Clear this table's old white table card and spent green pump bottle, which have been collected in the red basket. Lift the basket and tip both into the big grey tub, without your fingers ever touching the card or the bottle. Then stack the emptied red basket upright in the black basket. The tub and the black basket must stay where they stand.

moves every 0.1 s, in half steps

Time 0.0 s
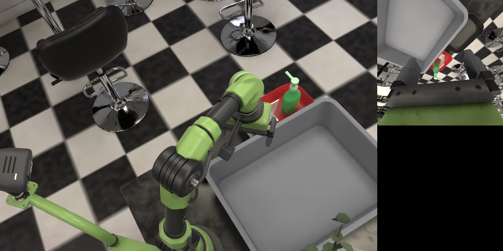C559 R506678342500600500404500529094

R500500500500500500485
R502506504498498500500
R503516512496494498481
R506536531492488495500
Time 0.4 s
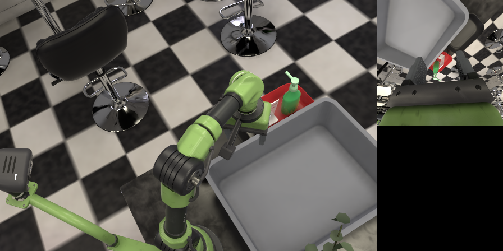C559 R506679343501600499404501527065

R508558549489480491485
R509580567483474489500
R512598577481468484485
R511608585479464482500
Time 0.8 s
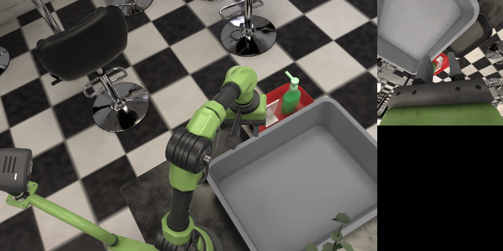C559 R508692353508599490401509513034

R511612587481464482486
R511614587483462481500
R511616587483462481500
R511618585486462479500
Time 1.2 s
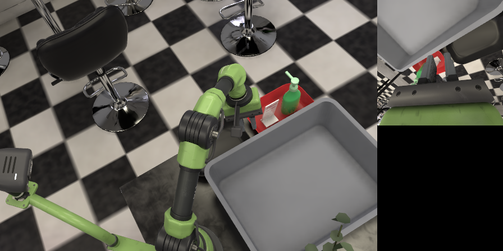C559 R510710366520596483402519491020

R509618585488462479500
R509618583490462477500
R508618581490460477500
R506612575492462477500
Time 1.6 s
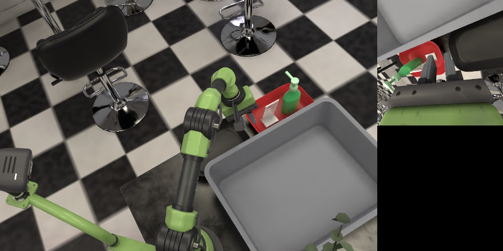C559 R511728379536592482409529470020

R505600565494466479500
R504578550497474484500
R503556536499480488500
R502534522
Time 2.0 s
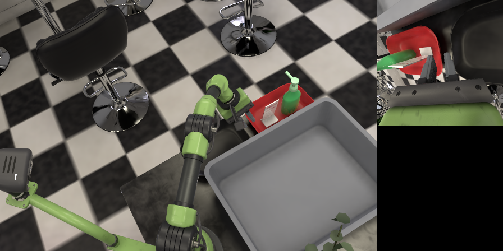C559 R511741387546588485417536457020

hold
hold
hold
hold
R504508500
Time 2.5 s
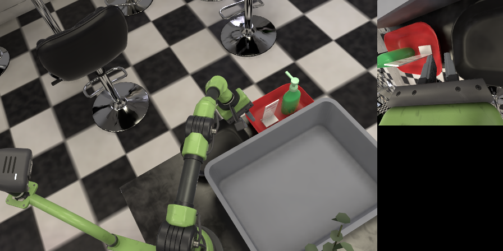C559 R512742388547587486418537455020

R508518501
R514534501
R520546502
R522550500
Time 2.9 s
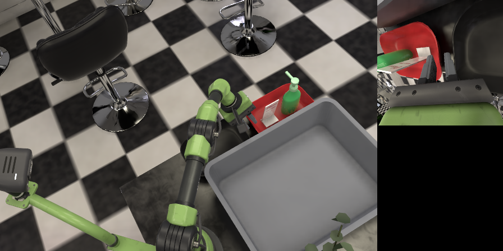C559 R514747388547587486418537455020

R520546500
R516536501
R510524501
R506514500
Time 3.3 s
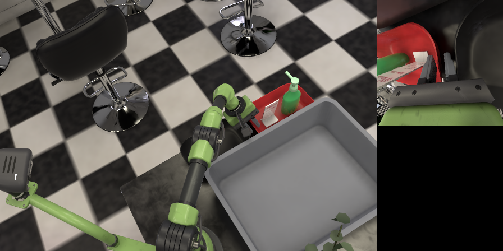C559 R516753388547587486418537456020

hold
hold
R500500500500500500480
hold
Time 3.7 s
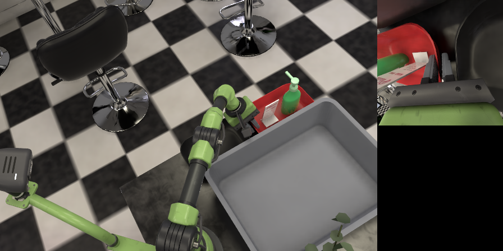C559 R516753388547587486418537456003

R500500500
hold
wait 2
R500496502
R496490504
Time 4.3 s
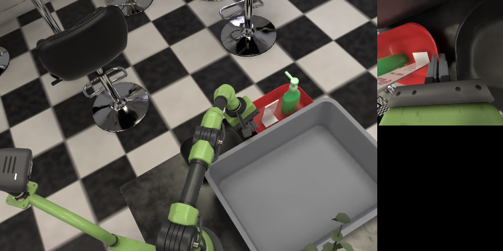C559 R516753388546588486418536455002

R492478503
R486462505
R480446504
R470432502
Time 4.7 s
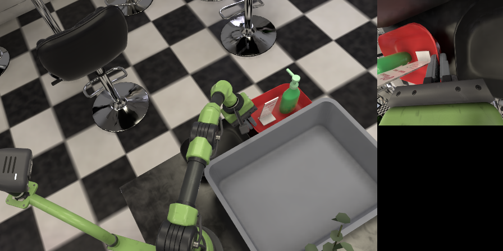C559 R514748389546588486418536455005

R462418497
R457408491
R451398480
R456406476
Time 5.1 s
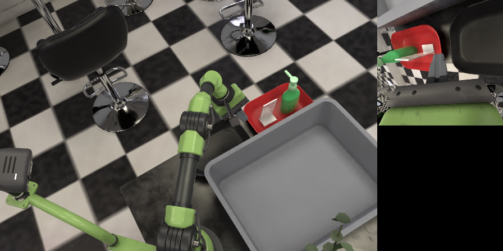C559 R507733387547587487418537456000

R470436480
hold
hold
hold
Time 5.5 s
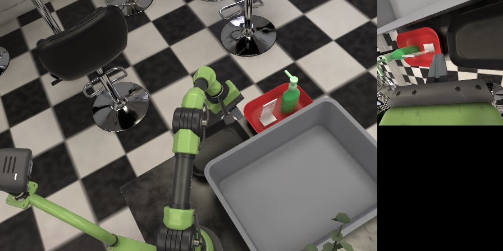C559 R504727385547587487418537456000

hold
R504508502500500500520
R508520505502500500500
R517542511
R525562516504500502500
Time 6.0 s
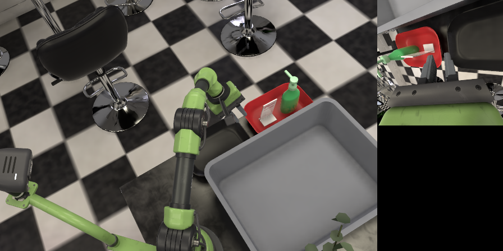C559 R505729386547587487418537456020

R530578520506500502500
R532584521506500502500
R533582517
R531576511
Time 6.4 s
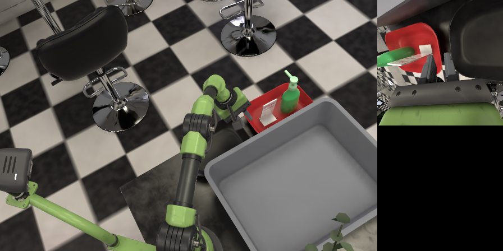C559 R510742389546588489418537457020

R530566506
R524556504
R518542501
R512528501
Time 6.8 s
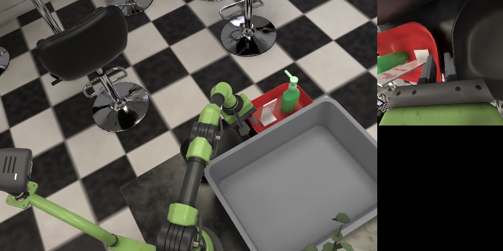C559 R514752390545588489418537457020

hold
hold
hold
R500502500500500500480
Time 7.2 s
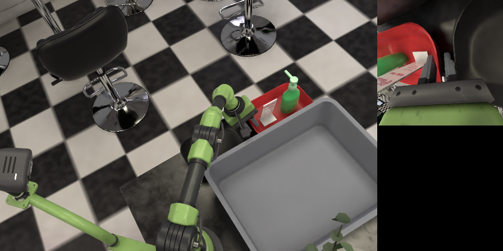C559 R515753390546588489418537457020

hold
hold
hold
hold
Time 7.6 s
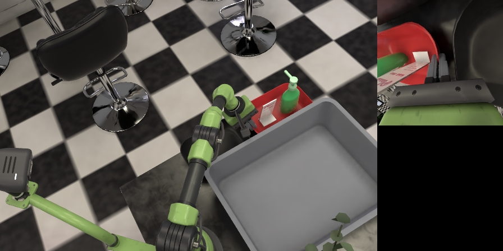C559 R515753389545589489418536457002

hold
R500496502
R496490502
R492478503
R488462505
R482446505502498498500
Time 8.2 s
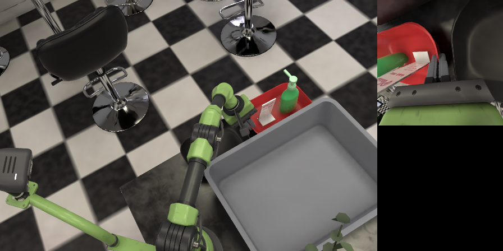C559 R514751389544589489417536457002

R476430504502498496500
R468414497
R463402491502498496500
R460392479
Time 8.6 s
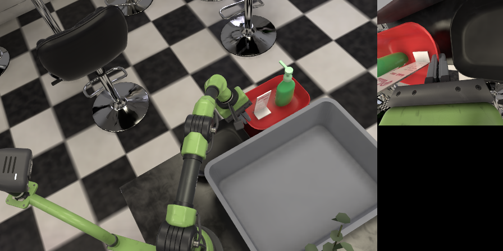C559 R509739389545589490418536456002

R463390467
R467402457
R476420454500502498500
R485446459500504498500
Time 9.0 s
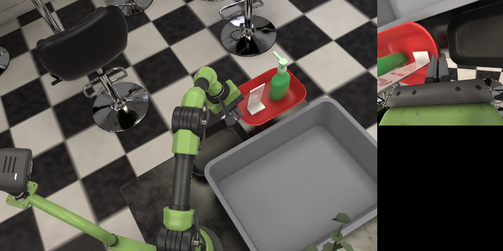C559 R504724384545589491418537456002

R492466469
R495482482
R499490492500502496500
hold
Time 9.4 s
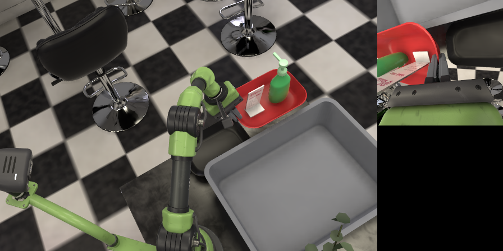C559 R503719380544589490417536457002

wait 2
R500498500
hold
R500496496
R501494490500502496500
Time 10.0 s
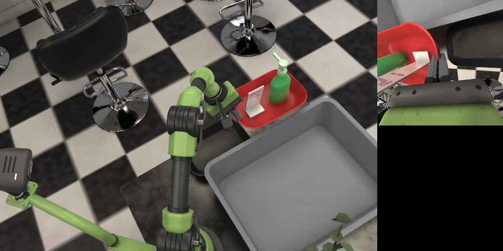C559 R502719379545589489417536457002

R500490478500504494500
R497488460498506494500
R497486436498510496500
R497490413498514496500
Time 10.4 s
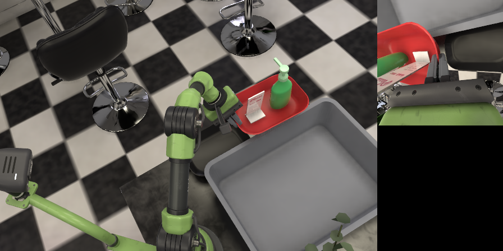C559 R502718372546588487416537460002

R499496392500520498500
R498502375500522496500
R498508377504522500500
R496512395513520507500
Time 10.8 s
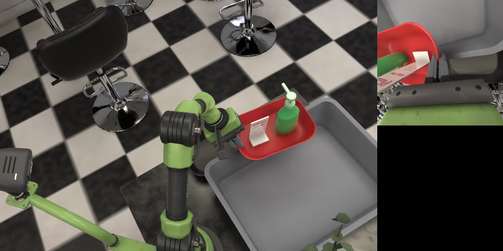C559 R502718354544588483412537469002

R494514423523516514500
R492512451529514516500
R490510469531512515500
R491508481531510515500
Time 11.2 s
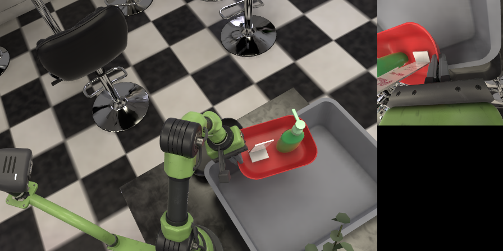C559 R501721346534594494407532481002

R493508485531508513500
R493508489531506515500
R493508493531506513500
R492506495531506513500
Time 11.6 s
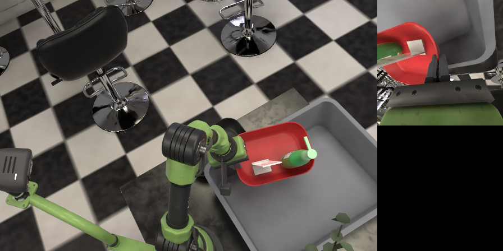C559 R499723344525596509404526490002

R494504500531506513500
R496500502531506513500
R498494506533506513500
R499490510537506515500
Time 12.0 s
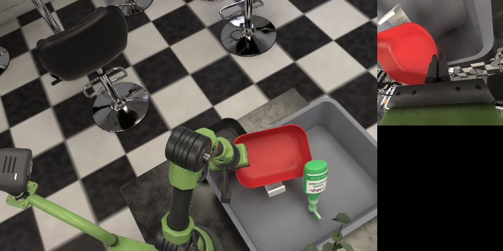C559 R499723344517595526402519496002

R499488512543506517500
R503480514545506518500
R505474518547504520500
R506472521548502522500
